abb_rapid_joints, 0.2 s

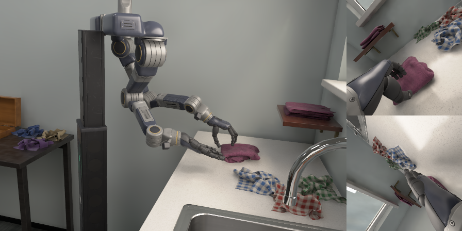R joints 86 -40 2 107 98 -66 67, 290 -394 1075, 77 -32 56, 51 -22 -83, 30, tips 55 103 75, 27 144 97, 4 153 102, -18 145 98, -40 123 85. L joints -37 30 -29 67 -16 -49 39, 449 -240 967, 22 -16 -96, -79 55 -27, 47, tips 15 -16 124, 21 -78 125, 4 -78 125, -12 -78 122, -28 -80 109. Torso joints 747. Base. Camera -320 -1361 1442, 39 88 -25, 92 -39 5
T_ROB_R: MoveAbsJ [85.9,-39.7,1.8,107.4,98.2,-65.7,66.8], vmax, fine, tool0;
T_ROB_R: g_MoveTo 29.9;
T_ROB_R: Set_thumb [55.1,103.5,74.6];
T_ROB_R: Set_index [27.0,143.7,96.9];
T_ROB_R: Set_middle [3.8,153.0,101.6];
T_ROB_R: Set_ring [-17.9,145.1,97.7];
T_ROB_R: Set_little [-40.0,123.1,85.2];
T_ROB_L: MoveAbsJ [-37.0,29.7,-28.9,67.2,-16.3,-48.7,39.2], vmax, fine, tool0;
T_ROB_L: g_MoveTo 46.8;
T_ROB_L: Set_thumb [15.0,-16.0,124.2];
T_ROB_L: Set_index [20.9,-77.7,125.2];
T_ROB_L: Set_middle [4.1,-77.9,125.0];
T_ROB_L: Set_ring [-12.4,-78.1,121.9];
T_ROB_L: Set_little [-28.0,-80.1,109.1];
Set_torso [747.2];
Set_base [0.0,0.0,0.0];

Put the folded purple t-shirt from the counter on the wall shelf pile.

T_ROB_R: Set_thumb [55.1,103.4,74.6];
T_ROB_R: Set_index [26.6,143.1,97.4];
T_ROB_R: Set_middle [3.9,153.0,101.5];
T_ROB_R: Set_ring [-17.8,145.1,97.8];
T_ROB_R: Set_little [-40.3,122.3,85.1];
T_ROB_L: MoveAbsJ [-37.9,29.3,-28.7,64.8,-18.7,-46.9,42.3], vmax, fine, tool0;
T_ROB_L: g_MoveTo 47.0;
T_ROB_L: Set_thumb [15.1,-15.8,124.2];
T_ROB_L: Set_middle [4.2,-77.3,124.9];
T_ROB_L: Set_little [-27.8,-79.5,108.9];
Set_base [0.2,0.0,0.0];
